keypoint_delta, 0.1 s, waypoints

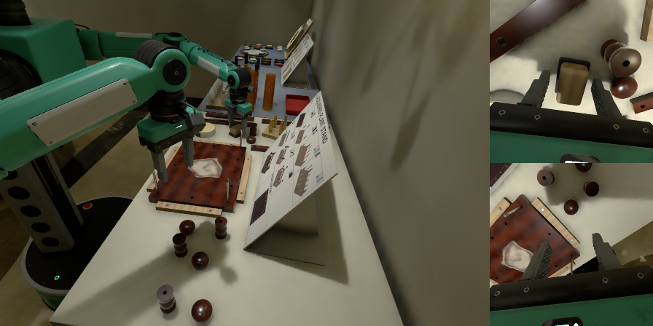R -129 323 422, 0 100 0, -60 0 -80, 60. L -6 487 920, 0 100 0, 72 0 -69, 61. Base. Camera 514, 3 58 81, 100 -5 0

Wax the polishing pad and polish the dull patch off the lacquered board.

R500500500500500500501499499 L500500501462500534538500462
